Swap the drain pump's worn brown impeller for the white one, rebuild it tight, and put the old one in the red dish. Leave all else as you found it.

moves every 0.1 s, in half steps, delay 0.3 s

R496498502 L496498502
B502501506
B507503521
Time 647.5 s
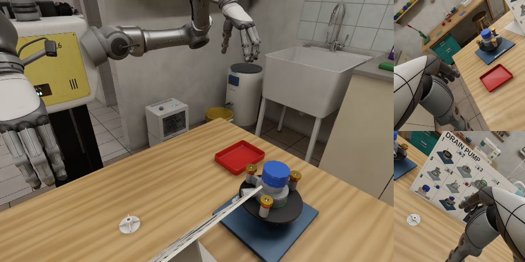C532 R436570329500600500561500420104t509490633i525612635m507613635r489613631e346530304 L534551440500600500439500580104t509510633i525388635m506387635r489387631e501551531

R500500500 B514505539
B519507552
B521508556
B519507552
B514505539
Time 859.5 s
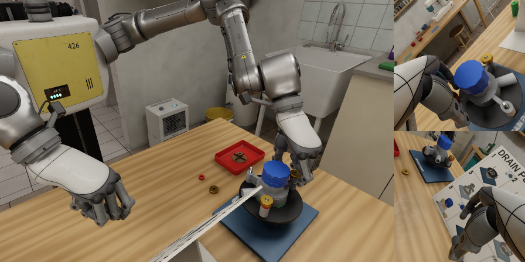C532 R461591315500600499597499474023t515524622i517578624m507547580r489544571e355514295 L555596343500600500463500593016t516472622i518427623m507453580r489456571e519514448

L553500526t501493500i499498501
L523502540t502489499e509500525
L487500556e508472547
L461492539t500499500e501466533
L452492506
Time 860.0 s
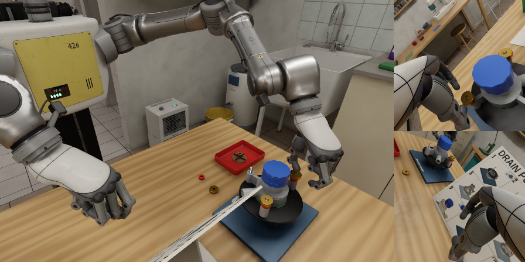C532 R462591315500600499597500474023t515524622i517578624m507547580r489544571e355514295 L565597344500600500463500593018t516474623i517427624m507453580r489456571e519521444

L452498488i500501499
L453502479t500501500i502509497
L480500463t500501500i502512496
L511498448i502510497
L528500467i500501500
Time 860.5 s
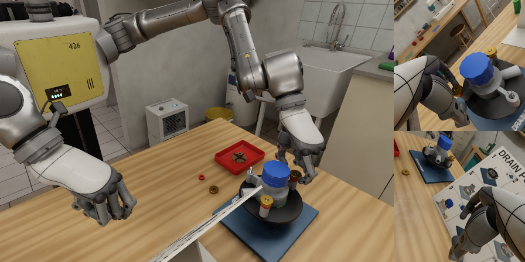C532 R462591315500600500597500474023t515524622i517578624m507547580r489544571e355514295 L556596348500600500463500593020t516471622i516418626m507453580r489456571e519513450

L535502501i500498501
L545498517i499497501
L552500522t501492499
L522500538t502489498e507498523
L486500558
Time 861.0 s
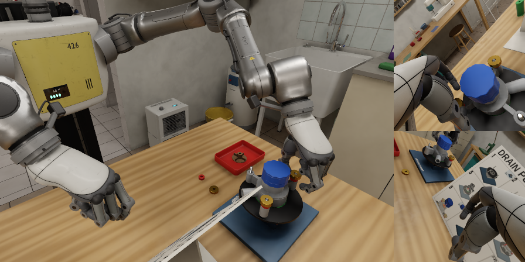C532 R461591315500600500597499474023t515524622i517578624m507547580r489544571e355514295 L559596342500600501463499593024t515480623i518427623m507453580r489456571e518518443

L461492539t500499500
L454494506t500502500
L454498485
L453502481t500502500i502508498
L478500466i502512498
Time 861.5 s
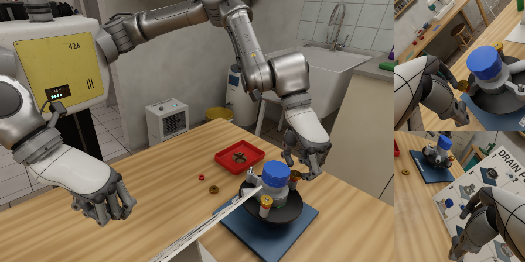C532 R462591315500600499597500474023t515524622i517578624m507547580r489544571e355514295 L561596350501600500463500593017t516470622i517421625m507453580r489456571e520515451

L509496449i502510498
L527500465i500502500
L535504499i499498500e503528483
L549500520t500497501e506524499
L559502528t501493500e509526502
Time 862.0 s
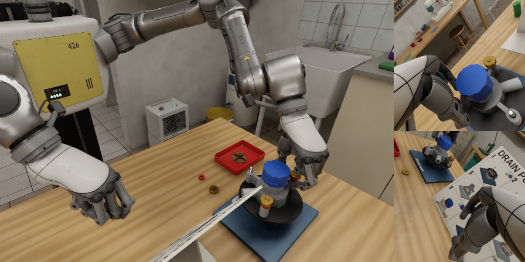C532 R462591315500600499597499474023t515524622i517578624m507547580r489544571e355514295 L556596341500600500463500593016t516473622i518429623m507453580r489456571e518516444

L527502541t502489499
L487500556
L461492539t500499500
L452492504t500501500
L452498486t500502500
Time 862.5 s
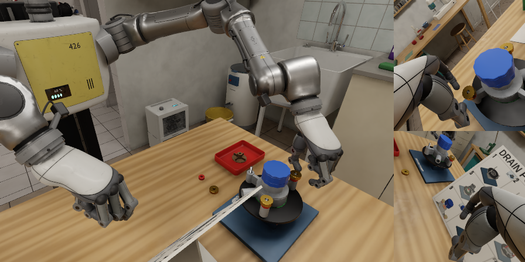C532 R463592315500600500597500474023t515524622i517578624m507547580r489544571e356514296 L564597347500600500463500593016t516471622i517426623m507453580r489456571e520519446

L453502479
L480500465i502512497
L511498448i502509498e490536435
L528500467i500502500
L535502501i500498501
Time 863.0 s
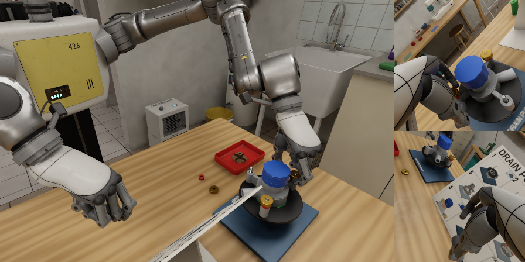C532 R462591315500600500597500474023t515524622i517578624m507547580r489544571e355514295 L554597346500600500463500593018t516472622i517424624m507453580r489456571e519513449

L545498519i499497501
L554500521t501492500
L525500521t502489499
L494500528
L482494522t500499500
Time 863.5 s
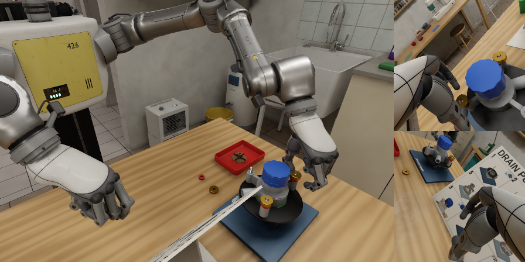C532 R461591315500600499597499474023t515524622i517578624m507547580r489544571e355514295 L562596343500600500463500593024t515479623i518427624m507453580r489456571e518519443

L488494513t500502500
hold
hold
hold
hold
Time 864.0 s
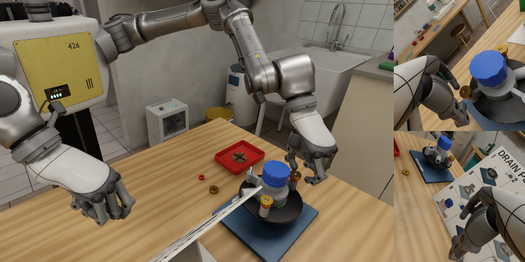C532 R462591315500600499597499474023t515524622i517578624m507547580r489544571e355514295 L562596347501600500463500593016t516471622i517426624m507453580r489456571e520518448

L494496522
L491496535e503488522
L478498521e498484509
L464500493e493490487
L453500483e492490481
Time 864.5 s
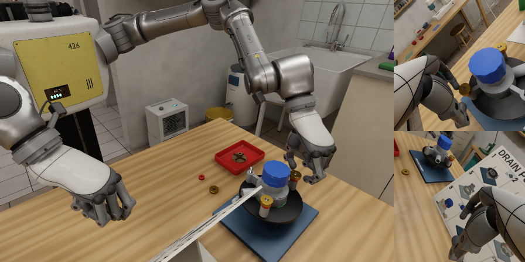C532 R462591315500600500597500474023t515524622i517578624m507547580r489544571e355514295 L562597349500600500463500593017t516472622i517426624m507453580r489456571e520518449

L449500480i501507498e491492479
L476498464i502512497e491514459
L509498447i502511497e491540440
L528502467i500502500
L535502501i500498501
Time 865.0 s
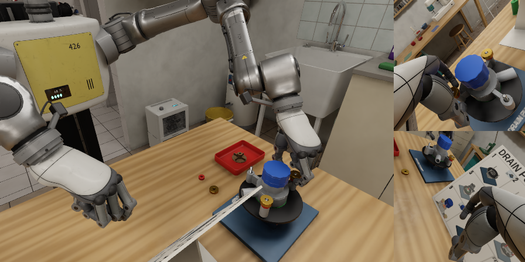C532 R462591315500600500597500474023t515524622i517578624m507547580r489544571e355514296 L554597346500600500463500593018t516472622i517424624m507453580r489456571e518512449

L545498519
L554498521t501493499
L525500521t502490499
L494500528t501492499
L483494524t500499500
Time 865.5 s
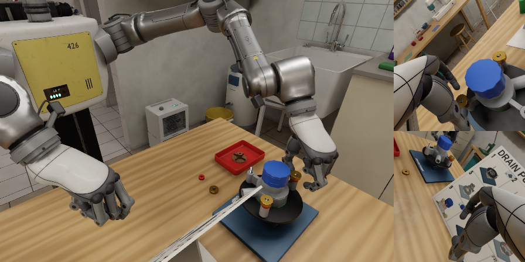C532 R461591315500600499597499474023t515524622i517578624m507547580r489544571e355514296 L562597343500600500463500593023t515479623i518427623m507453580r489456571e518519443

hold
hold
hold
Lt500501500
hold
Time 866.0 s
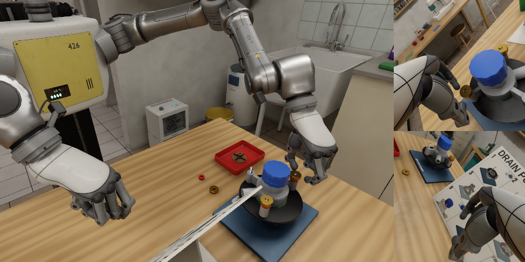C532 R462591315500600499597499474023t515524622i517578624m507547580r489544571e355514295 L563596347501600500463500593015t516471622i518427623m507453580r489456571e520518448

L497484503e496496493
L497460503500496500500e492482493
L495442503500490500500e489470498
L491434508500484500500e486458503
L481446516500476500500t500499500i500501500
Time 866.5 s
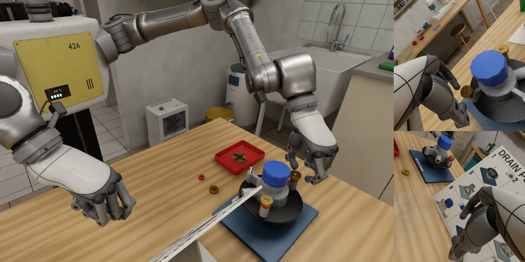C532 R462591315500600499597500474023t515524622i517578624m507547580r489544571e355514295 L563595347500600500463500593016t516472622i518427623m507453580r489456571e520517447

L467472528500466500500
L450502543502456500500e486456521
L434522557500448500500e499478535
L422536564500444500500e507496531
L411544564500438502500e503500514
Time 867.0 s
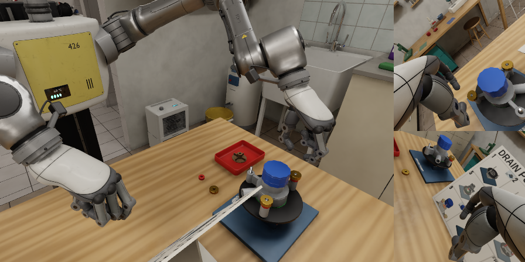C532 R462591315500600500597500474023t515524622i517578624m507547580r489544571e355514295 L558584350500600500443500582015t516471622i518427623m507453580r489456571e515504450

L402548558500434502500e497500486
L394550547500432502500e488500455
L387550536502430502500e480500427
L385550527502430502500e472506406
L390550522504432501500e468514397
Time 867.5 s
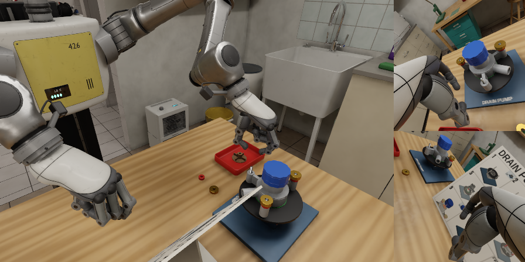C532 R462591315500600499597500474023t515524622i517578624m507547580r489544571e355514296 L536594366500600499409501541015t516471622i518428623m507453580r489456571e515500457

L404558519504440501500e468528398
L427564514504450501500e475540411
L459568509502466502500e486550434
L486558503502480502500
L498534502
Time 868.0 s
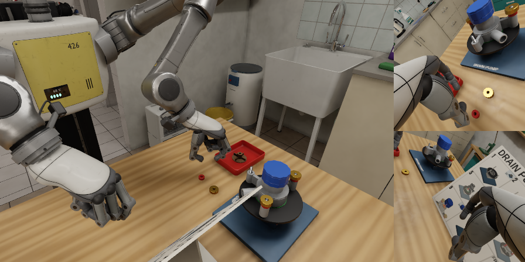C532 R462591315500600500597500474023t515524622i517578624m507547580r489544571e355514295 L509608371501600499401500484015t516471622i518428623m507453580r489456571e509502436

hold
hold
hold
hold
hold
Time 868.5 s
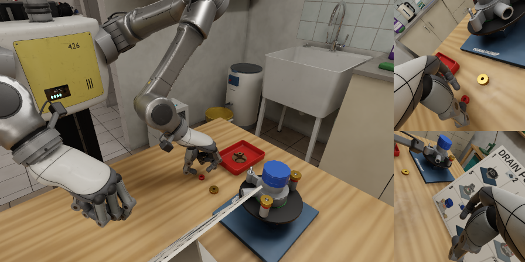C532 R462591315500600499597500474023t515524622i517578624m507547580r489544571e355514295 L506617372500600500404500471015t516471622i518428623m507453580r489456571e507510427

hold
hold
L501500504
hold
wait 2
L499512504t500499500
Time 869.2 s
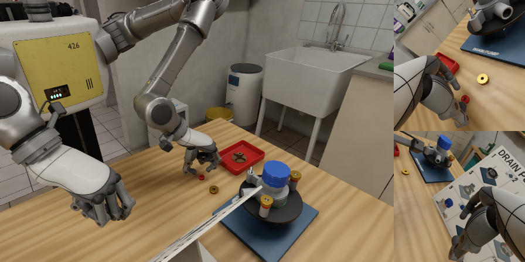C532 R462591315500600500597500474023t515524622i517578624m507547580r489544571e355514295 L506618372500600500404500472015t516471622i518428623m507453580r489456571e507510427

L499524506t500498500i500502500m500500499r500500499
L499528506t500499500i500501500m500500501r500500501
L499524504
L498514502r500500501
hold
hold
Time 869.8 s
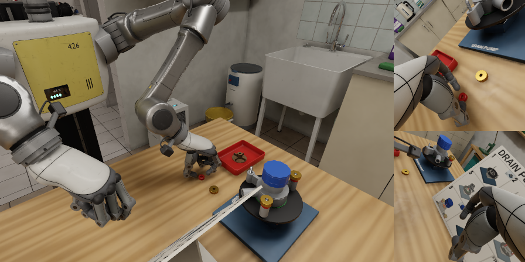C532 R462591315500600500597500474023t515524622i517578624m507547580r489544571e355514295 L506622372500600501404500472013t516470622i518429623m507453579r489456571e508513426

Lt500499500i500501501
Lt501495500i500504501
hold
Lt501495500i501505500
Lt501495500i501505500
Lt501495500
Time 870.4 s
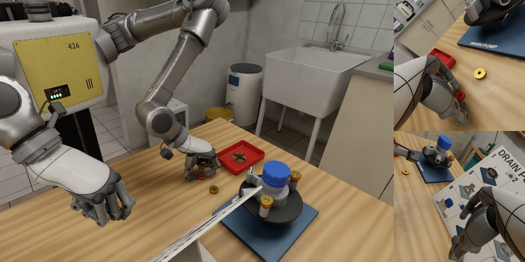C532 R462591315500600499597500474023t515524622i517578624m507547580r489544571e355514295 L506623372500600500404501472012t516469622i518429623m507453580r489456572e508514425

Lt500499500i500501500r500500499
Lt500499499m500500498r500500498
Lm500500497r500500497
Lt500498499i500503499m500500496r500500497
Li500503500
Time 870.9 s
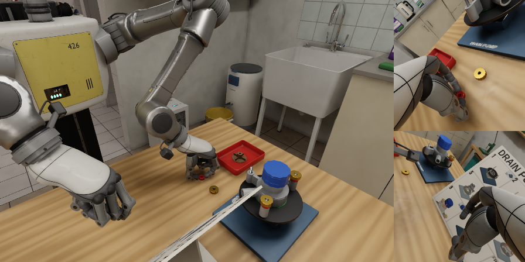C532 R462591315500600499597500474023t515524622i517578624m507547580r489544571e355514295 L506623372500600500404501472005t517463623i519433624m507453580r489456572e508514426

hold
hold
L499486504
L499468504
L500446502500496500500
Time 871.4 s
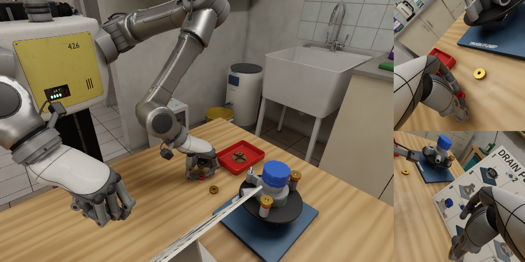C532 R462591315500600500597500474023t515524622i517578624m507547580r489544571e355514295 L506623372500600500404500472005t517464622i518433623m507453576r489456568e508514425

L505428497500490500500e488454513
L528416480500482500500e483454508
L553412460500476500500e484466499
L574420445500472500500e485486487
L583430439500470500500e484504471
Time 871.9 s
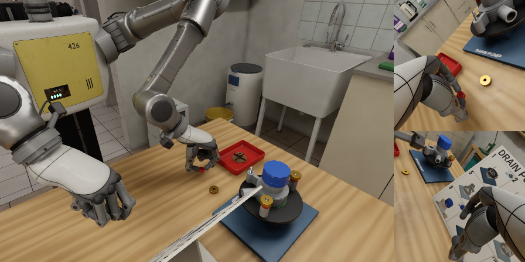C532 R462591315500600500597500474023t515524622i517578624m507547580r489544571e355514296 L506614372500600500405500469005t517464622i518433624m507453576r489456568e507507428

L587438438500468500500e480520455
L583444439500466498500e476532444
L562474456500472498500
L539504473500482498500
L518514490
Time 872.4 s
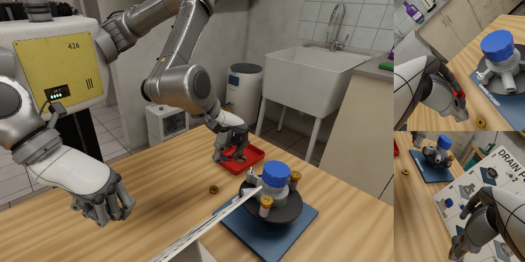C532 R462591315500600499597500474023t515524622i517578624m507547580r489544571e355514295 L525594358499600500416500446005t517464622i518433624m507453576r489456568e503504424

hold
hold
L499498504500500498500
hold
hold
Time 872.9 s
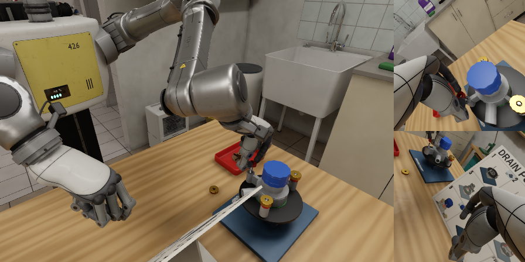C532 R462591315500600500597500474023t515524622i517578624m507547580r489544571e355514295 L535592351499600501425500434005t517464622i518433624m507453576r489456568e500510417

L501504504
L499506504
L499506504
L498506502
L500506502
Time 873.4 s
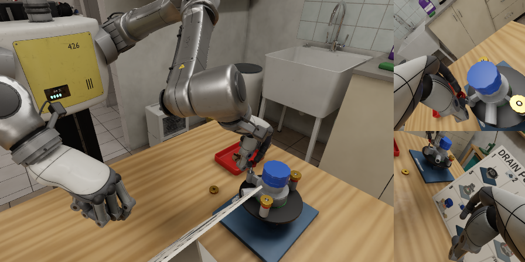C532 R462591315500600500597500474023t515524622i517578624m507547580r489544571e355514296 L535592351500600501425500434005t517464622i518433624m507453576r489456568e500510417

L501506504
L499506504
L499508504
L498510502
L500510502
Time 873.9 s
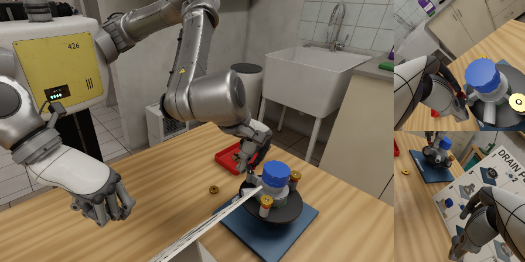C532 R462591315500600500597500474023t515524622i517578624m507547580r489544571e355514295 L535594351500600501425500434005t517464622i518433624m507453576r489456568e501512416

L500510502
L499508504
L499504504
hold
hold
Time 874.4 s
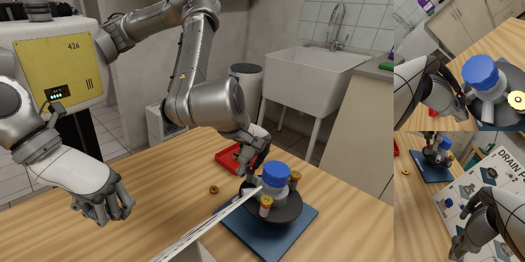C532 R462591315500600500597500474023t515524622i517578624m507547580r489544571e355514296 L535597351500600501425501434005t517464622i518433624m507453576r489456568e501513416

Lt500499500i500501499
Lt500501500i500501500
Li500499500
Lt500501500
Lt500501500i500498500
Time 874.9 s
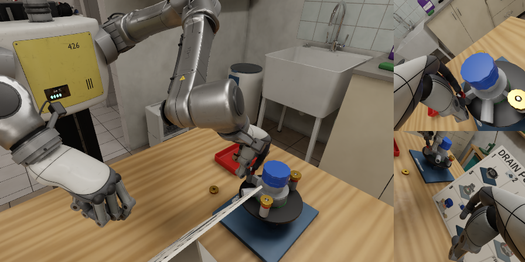C532 R462591315500600500597500474023t515524622i517578624m507547580r489544571e355514295 L535598351500600501425501434005t517464622i518433624m507453576r489456568e501514416

Lt500501500
Lt499504500i499495500
Lt499504500i499496500m500500502r500500502
Lm500500503
Lt500502500r500500503
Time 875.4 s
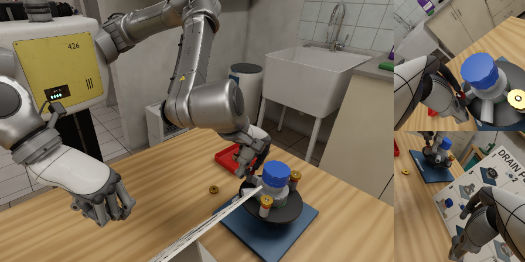C532 R462591315500600500597500474023t515524622i517578624m507547580r489544571e355514295 L535598351500600501425500434008t517466622i518431624m507453576r489456568e501514416

Li500501500m499500502
hold
hold
L498478502m500500501
L498456502
L495444505e491472504
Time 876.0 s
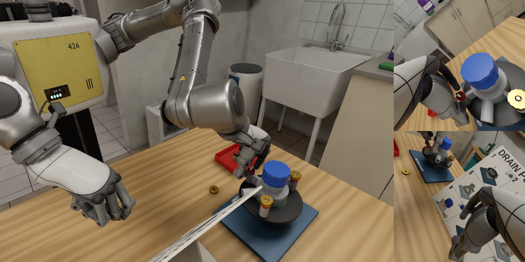C532 R462591315500600500597500474023t515524622i517578624m507547580r489544571e355514296 L535598351500600501425500434014t516470622i518428624m506453580r489456571e501514416

L486450509t500501500i500499499
L467490517t499504500i499496499
L446536526
L433568533
L431578533i500499500
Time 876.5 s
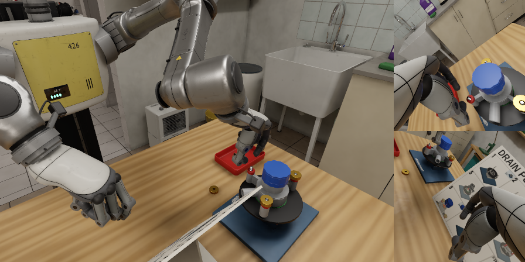C532 R462591315500600500597500474023t515524622i517578624m507547580r489544571e355514295 L533588352500600500425500434014t516471622i518428624m507453580r489456571e500508418

L439584529e501530484
L454586522e500538480
L472576514e502544479
L490558508e502542481
L499532504
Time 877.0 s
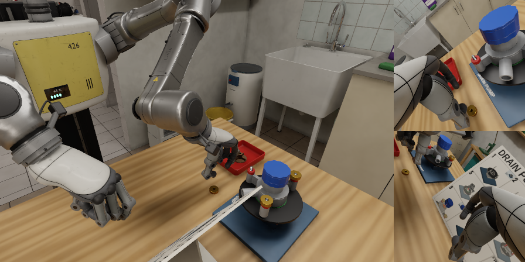C532 R462591315500600500597500474023t515524622i517578624m507547580r489544571e355514295 L517607359501600500425501434020t516474622i517424623m507453580r489456571e501510418

hold
hold
hold
hold
hold
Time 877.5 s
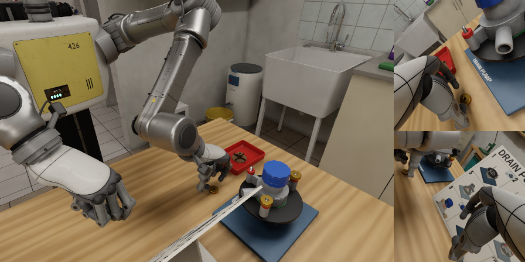C532 R462591315500600500597500474023t515524622i517578624m507547580r489544571e355514295 L514618360500600501425501434020t516474622i517424623m507453580r489456571e501517415

L500512502t500499500i500501500
L500524502t500496499i500504499m500500498r500500498
L498528502t500499500i500501500m500500499r500501500
L498522502m500500501r500500501
L500512502m500500501r500500501
hold
